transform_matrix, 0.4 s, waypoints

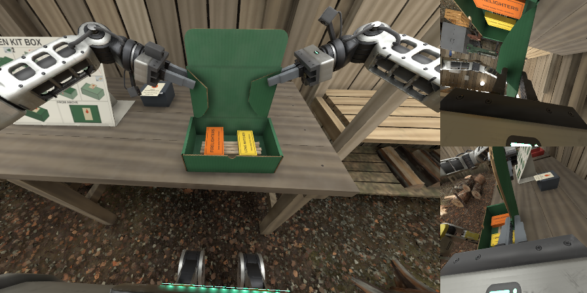R 522 -118 1034, -3 92 -40, 100 4 0, 6. L 507 99 1034, 4 -92 -40, 100 5 0, 26. Base. Head 3 48. Camera 118 4 1210, 66 3 -75, 4 -100 0
right matrix: -0.015 0.999 -0.033 0.522 0.395 0.036 0.918 -0.118 0.919 0.000 -0.395 1.034; gripper: 0.006
left matrix: -0.018 0.999 0.043 0.507 0.395 0.047 -0.917 0.099 -0.918 0.000 -0.396 1.034; gripper: 0.026
base: 0.000 0.000 0.000
head: 0.044 0.845

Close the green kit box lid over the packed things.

right matrix: -0.022 1.000 -0.022 0.521 0.404 0.029 0.914 -0.116 0.915 0.011 -0.404 1.031; gripper: 0.000
left matrix: -0.007 0.999 0.039 0.512 0.401 0.039 -0.915 0.092 -0.916 0.009 -0.400 1.032; gripper: 0.000
